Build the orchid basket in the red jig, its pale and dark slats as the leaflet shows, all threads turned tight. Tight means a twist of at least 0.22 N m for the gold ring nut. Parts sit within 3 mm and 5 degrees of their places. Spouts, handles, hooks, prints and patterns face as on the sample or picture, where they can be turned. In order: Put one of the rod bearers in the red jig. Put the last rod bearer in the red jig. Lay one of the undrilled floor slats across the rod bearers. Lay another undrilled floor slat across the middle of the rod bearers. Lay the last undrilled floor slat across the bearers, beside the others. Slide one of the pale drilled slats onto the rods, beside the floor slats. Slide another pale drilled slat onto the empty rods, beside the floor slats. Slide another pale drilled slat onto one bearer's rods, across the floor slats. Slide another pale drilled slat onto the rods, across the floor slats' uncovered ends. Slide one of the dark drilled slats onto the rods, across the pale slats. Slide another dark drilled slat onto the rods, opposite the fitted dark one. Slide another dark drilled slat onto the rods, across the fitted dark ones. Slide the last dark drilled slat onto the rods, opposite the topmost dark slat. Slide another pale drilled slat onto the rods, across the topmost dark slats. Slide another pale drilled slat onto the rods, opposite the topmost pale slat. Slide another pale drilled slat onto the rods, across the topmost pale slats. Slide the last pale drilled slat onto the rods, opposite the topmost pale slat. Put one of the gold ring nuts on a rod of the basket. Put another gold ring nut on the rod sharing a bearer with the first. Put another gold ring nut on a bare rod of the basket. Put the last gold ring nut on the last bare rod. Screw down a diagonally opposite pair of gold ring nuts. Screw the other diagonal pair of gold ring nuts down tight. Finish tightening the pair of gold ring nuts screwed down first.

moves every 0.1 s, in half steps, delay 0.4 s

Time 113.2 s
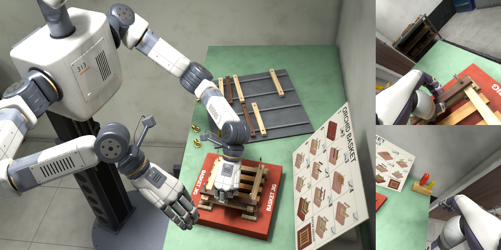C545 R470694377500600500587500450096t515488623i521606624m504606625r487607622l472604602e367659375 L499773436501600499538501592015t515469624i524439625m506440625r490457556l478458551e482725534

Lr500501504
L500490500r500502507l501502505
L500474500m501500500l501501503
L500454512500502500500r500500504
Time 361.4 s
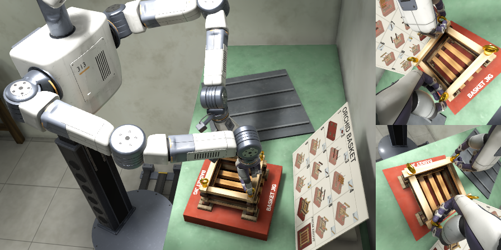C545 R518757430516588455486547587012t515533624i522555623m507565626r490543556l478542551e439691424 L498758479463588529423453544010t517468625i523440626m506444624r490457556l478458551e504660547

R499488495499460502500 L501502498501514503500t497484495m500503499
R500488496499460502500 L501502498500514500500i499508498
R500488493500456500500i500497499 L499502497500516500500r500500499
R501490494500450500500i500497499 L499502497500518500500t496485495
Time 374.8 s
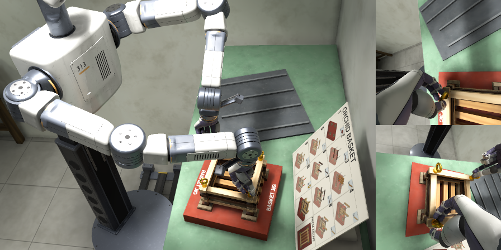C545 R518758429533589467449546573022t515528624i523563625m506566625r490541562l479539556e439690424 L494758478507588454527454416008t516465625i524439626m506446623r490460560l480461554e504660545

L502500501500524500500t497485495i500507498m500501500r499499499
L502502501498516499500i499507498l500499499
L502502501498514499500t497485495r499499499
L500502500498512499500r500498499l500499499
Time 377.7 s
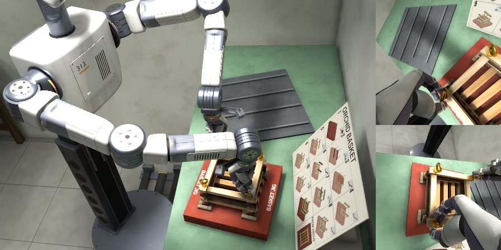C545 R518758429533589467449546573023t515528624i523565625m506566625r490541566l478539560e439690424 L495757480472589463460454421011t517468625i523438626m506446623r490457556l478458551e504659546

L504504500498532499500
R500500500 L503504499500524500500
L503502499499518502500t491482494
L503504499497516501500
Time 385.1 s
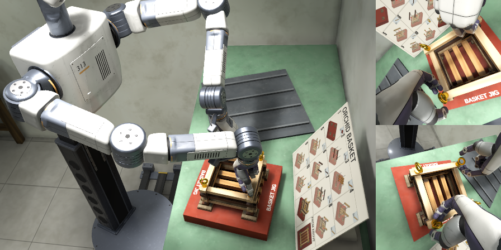C545 R518757430519589458477546586024t515526624i523564625m507567625r490541561l478540555e439690424 L497758480454588512412453508036t515479624i524428625m506428625r491460566l479461559e504660547

R498466499r500500502 L499468502500484500500t500496500i500504500m500505500
R499460502r500500502 L496460507500444500500
R500464500 L492464509500406500500t500496500i500504500m500505500
R500478500 L492478509500388500500t500497500i500504500m500505500e498486503
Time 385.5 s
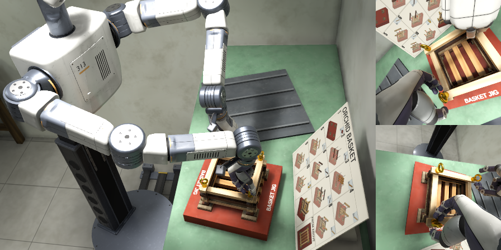C545 R518757429536588469443547567023t515528624i523565625m507566625r490541563l478539559e439689423 L497757480454588512412453508036t515479624i524428625m506428625r491460566l479461559e504660548

L491492508500384500500t500497500i500504500e498492499
L490500506500384500500i500504500e499498497
L489502503500384500500t500497500e500504496
L489500498500384500500t499497500e500502496
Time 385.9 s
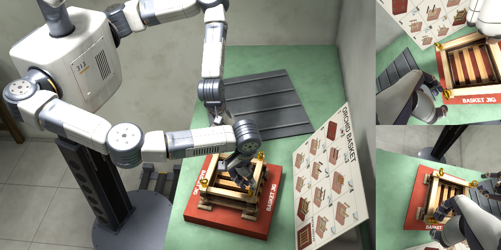C545 R518750429538588471440548564023t515528624i523566625m507566625r490541566l478539559e439686421 L496750480453588497414453480028t515475624i524432625m506433625r491460566l479461559e504656550

L491500499500400500500t500497500i500501500m500502499
L494500499500440500500t500499500i500500501m500501500
Lt500498500i500502500m500502500
Lt500500501i500499500m500499500
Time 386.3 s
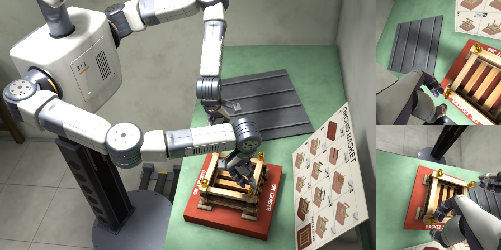C545 R518749429538588471440547564023t515528624i523566625m507566625r490541566l478539559e439685420 L495749480469588464453453425021t516472624i524437625m506436625r491460566l479461559e504655550

Lm500499500
L502502501i500499500
L502510501500504500500
L503522499500508500500
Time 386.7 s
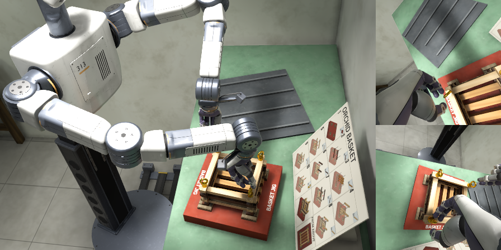C545 R518749429538588471440547564023t515528624i523566625m507566625r490541566l478539559e439685420 L494749479488588454491453412018t515470624i524437626m506437625r491460566l479461559e504656549

L501532498
L501536498
L500530500
L500524500
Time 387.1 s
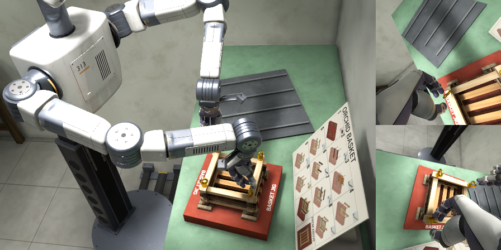C545 R518749429538588471440547564023t515528624i523566625m507566625r490541566l478539559e439685420 L495750480488588455489453412018t515470625i524437625m506437625r491460566l479461559e504656549

hold
L499506502
hold
hold
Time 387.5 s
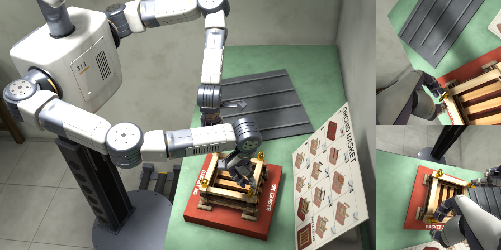C545 R518749429538588471440547564023t515528624i523566625m507566625r490541566l478539559e439685420 L495756479486588455488453412018t515470625i524437625m506437625r491460566l479461559e504660548

hold
L501500498500506500500t500494499i500505500m500505500
L503500499502520501500
L504500500502532501500t500497500i500501500m500501500
L504500500500536500500t501491497i499503498m500502498r500500499
L504500500500538500500t502482494i499507497m499506497r500500497l501499498
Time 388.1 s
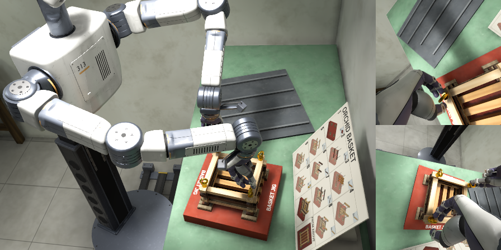C545 R518749429538588471440547564023t515528624i523566625m507566625r490541566l478539559e439685420 L495758479486588455487453412018t515470625i524437625m506437625r491460566l479461559e504661547

L503500502500538500500t502477491i498511496m499509496
L503500502500538500500i498512496r500500497l501499497e499494497
L503502502500538500500t500477491i498513495m500504498r499500497
L504502500499538502500t499478491l500500498
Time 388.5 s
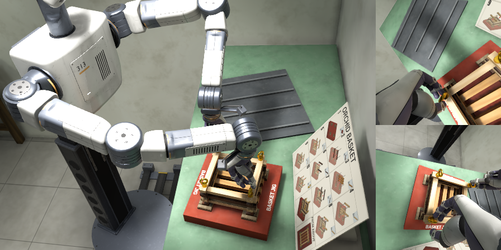C545 R518749429538588471440547564023t515528624i523566625m507566625r490541566l478539559e439685420 L495758479477588459470454417011t516466624i523439625m506441624r491460565l479461559e504661547

L504502500497538501500t498478492i499513496r500500497l500500498
L504502500497534501500t496479492i499512496m500499500l500500498
L503502502498526499500t495480493i499511497m500498501r500499497l500499498
L504502500500520500500t494482493i499510497l500499498
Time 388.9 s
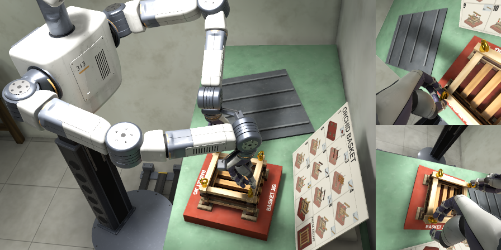C545 R518749429538588471440547564023t515528624i523566625m507566625r490541566l478539559e439685421 L495757480469589466452454425006t518465624i523439625m505449621r490459562l479460556e504660547

L502502501499516502500t493483493m500498501r500499498l500499498
L500500500500496500500t493483494i500509497r500499498l500499498
hold
Lt492483494r499499499
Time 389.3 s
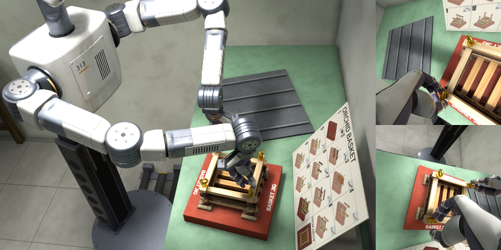C545 R518749429538588471440547564023t515528624i523566625m507566625r490541566l478539559e439685421 L495757480462589473436454438008t520466625i523439625m506448621r490459559l479460553e504660547

hold
hold
L502502501497506501500t493478491i499512496m500502499
L504502500497518501500t493476491i499513496m500503499r500499500
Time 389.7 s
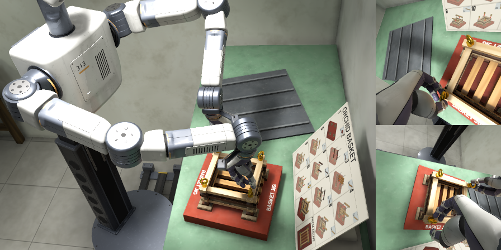C545 R518749429538588471440547564023t515528624i523566625m507566625r490541566l478539559e439685421 L495757480462589474437455437009t519466625i523438625m506447622r490458557l478459551e504660547

L504504500495530501500t493476490
L505504499497536501500
L505504499497538501500i498512496
L505504499498540499500
L505502499497538501500
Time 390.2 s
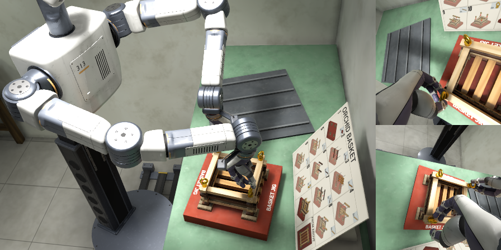C545 R518749429538588471440547564023t515528624i523566625m507566625r490541566l478539559e439685421 L496757480460589476433454442007t519466625i524438626m506449621r490457556l478458551e504660547

L505502499499540502500
L505502499499540502500t492477490
L505504499500540500500
L505504499498538499500
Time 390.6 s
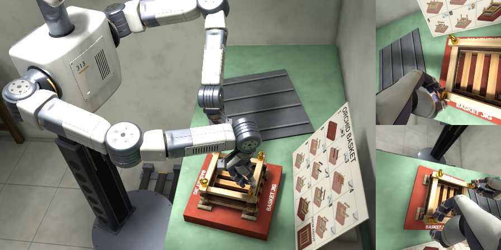C545 R518749429538588471440547564023t515528624i523566625m507566625r490541566l478539559e439685421 L496757480456588484422454457007t519466625i523438625m506450621r490457556l478458551e504660548

L504502498497538501500t491476490i500512496e499492502
L504502498499536502500
L504502498499528502500
L504502498499522502500t490476490
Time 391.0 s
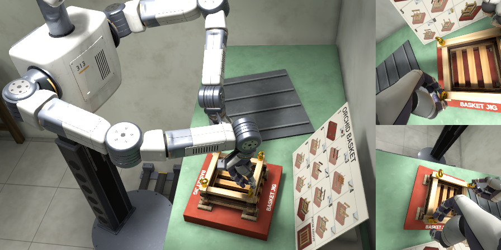C545 R518749429538588471440547564023t515528624i523566625m507566625r490541566l478539559e439685421 L496757480453588497414454480007t519466625i523438625m506450621r490457556l478458551e504660548

L503502499497516501500
L503504499497514501500
L504504498499514502500
L502500501500498500500
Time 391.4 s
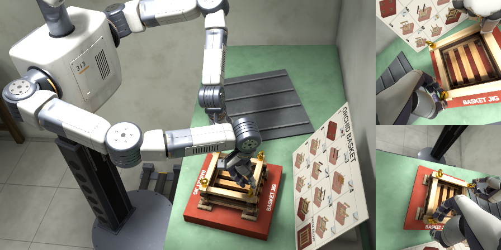C545 R518749429538588471440547564023t515528624i523566625m507566625r490541566l478539559e439685421 L497757480454588506411454496007t519466625i523438625m506450621r490457556l478458551e504659547

L500500500
hold
hold
hold
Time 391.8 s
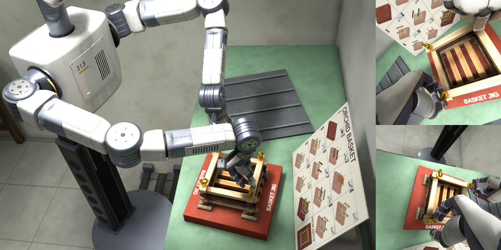C545 R518749429538588471440548564023t515528624i523566625m507566625r490541566l478539559e439685421 L497757480454588510412454504008t519467625i523438625m506450621r490457556l478458551e504659547

R484490504500474500500 Lt495484494i500508498
R464480509500448500500 L502502501499496502500t497495499i500503500
R446480510500420500500 L501502503499468502500t500501500i500499500m500499500
R438488511500404500500 L498502503498436503500t499503500i500496500m500496501
R437494512499392502500 L497498505498424503500t499505500i500494500m500493501
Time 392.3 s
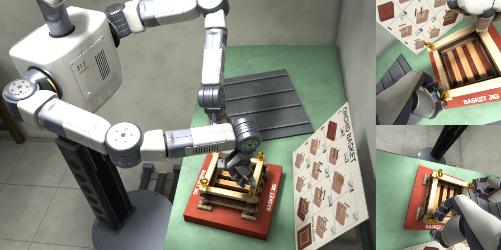C545 R518749429538588471440547564023t515528624i523566625m507566625r490541566l478539559e439685421 L497757480454589508411454500007t519466625i523438626m506450621r490457556l478458551e504659547

R441496514501390503500 L497492505501434503500t498505500i500493500m500490503r500500503l500501501
R445498515501390503500t501508498i500497499m499497499r500500499l501500500 L498480503502460501500t497503500i500499500m501490503r500502506l501502505
R445500515499390502500t500503500i500497500m500498500r500499500 L497470501i500502500m501492503r500501504l500501504e497478501
R445502515499390502500t501510498i500496499m500496499r500500499l501500499 L498462499r500503504l500501503
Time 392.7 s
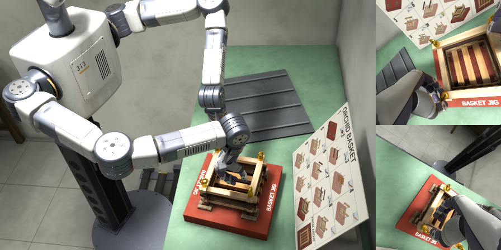C545 R509746432548587491418548530023t515528624i523566625m507566625r490541566l478539559e432684410 L497758480453588498413454483011t519468625i523437626m506449621r490457556l478458551e504660548

R445504515499394502500t502518494i499491498m500492497r500500497l500500498 L503458499500498500500r500502504l501502503
R452506516499410502500t500502500i500499500m500498500r500500501l500501500 L520462493500478500500m500499500l501501503
R459510515500426500500t499491502i500503501m500503501l500500501 L543468486500452500500m500499500
R470514512500448500500i501505502r500500502 L561480478500426500500r500499502l500500501
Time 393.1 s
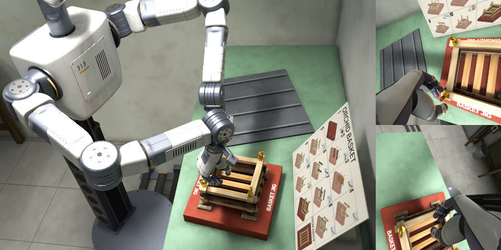C545 R498745436541588525419547466016t515532623i523564625m506564624r490540565l479539559e426682402 L496754480455588483423453457023t516473625i523433626m506437624r490458561l478460555e504659549

R481516505502466501500m500503501 L569488473502410501500l500500501
R491510504502484501500 L570496471502400501500l500500501e497510468
R497504501500494500500 L570498471500396500500t499498499i500501499e498514464
L567502472500398500500t500493498i500504499m500502499r500500499e496514463
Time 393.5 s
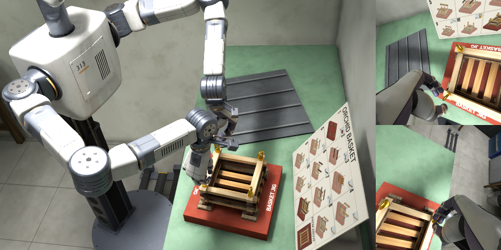C545 R487746440518588543454547425008t516538623i523561625m506561624r490540566l479539559e421681396 L500747478458588477430453446023t516473625i523434626m507435625r490460565l479461558e503655550

L565502471500402500500t499497500i500502500m500502500r500501500
L560506472500414500500t500493498i500503499m500503499r500500499
L553508473500430500500t501487496i499506498m499506498r500500497l501499498
L539514481500450500500t500502501i500499501m500500501r500499500l501500501
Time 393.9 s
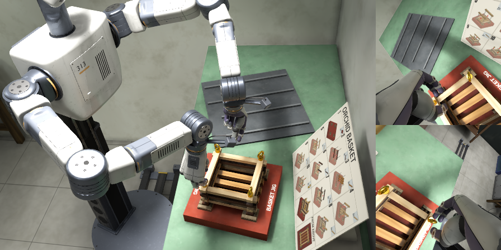C545 R484748441511588546466547418018t515530624i524563626m506564625r490540566l479539559e419681395 L514745472480588457477453415023t516472625i523435625m507434625r490460566l478461559e503657544

L526516487500470500500i501497501r500500501
L512512495500486500500
hold
Lt500501500
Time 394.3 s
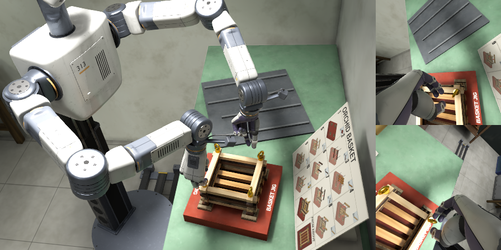C545 R484748441511588546466547418018t515530624i524563626m506564625r490540566l479539559e419681395 L527746467507588453528453416010t515463622i523439624m506438624r490460565l478461559e502661536

hold
hold
R502516501500474500500 L502516501499494497500
R505532503499454502500 L502532501500488496500
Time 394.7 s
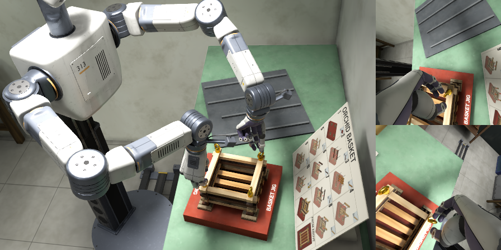C545 R484748441511588546466547418018t515530624i524563626m506564625r490540566l479539559e419681395 L531748465513588455540454421018t515469625i524436625m506437626r490460566l479461560e502664534

R504542505499460502500 L501542503
R503538502500482500500 L500538500500494500500
R500530500 L500530500500498500500
R498522499 L498522499
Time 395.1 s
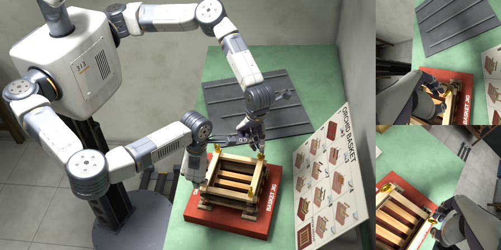C545 R484750441507588547474547415018t515530624i524563626m506564625r490540566l479539559e419681395 L531750465515588455541453422018t515470625i524436625m507437626r490460566l479461560e502664534

R498512499500500500500
hold
hold
hold
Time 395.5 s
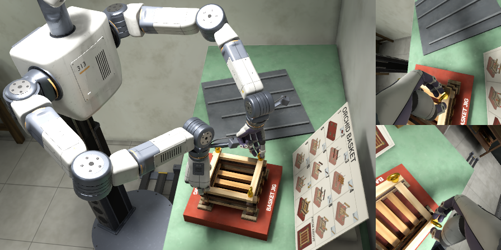C545 R485756441500588547485547413018t515530624i524563626m506564625r490540566l479539559e420684397 L531756465517588456544453423018t515470625i524436625m507437626r490460566l479461560e502669532

R500500500500514500500t500504501i500495500m500496501 L502500501500510500500t500495500i500504501m500506500
R497500501500538500500 L502500504500530500500
R494500499500558500500t500504500m500498500 L502500504500544500500i500505500
R493500500500568500500t500505498i499497499m500496498 L502500504500552500500t500493498i499504498m500503498l500499499
R495500501500568500500t501508497i499497498m500494497r500500498l500500498 L503502502500552500500t501487496i499506498m499504498r500500497l500500498
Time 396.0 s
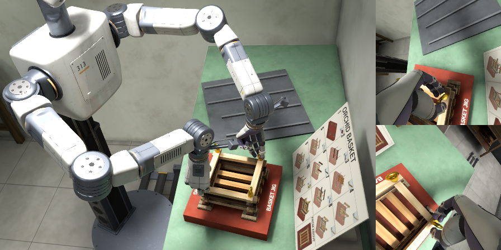C545 R485758441500588547485547413018t515530624i524563626m506564625r490540566l479539559e420685397 L531758465517588456543453423018t515470625i524436625m507437626r490460566l479461560e502669532

R495500501500568500500t502510497i499497498r500500497 L505502503502552501500m499504498l501500497
R495500501500568500500t502510497i500497499m499493497r500500497l501500497 L503502502502550501500t500489496i499506498m500502499r500500497l501500497
R495500501500570500500t502511497m499492497r500500497l501501498 L503502502500552500500t500490497r500500497
R495500501500570500500t502512496i500498499m499491496 L503502502500552500500t500492497i499505498r500500497l500500497
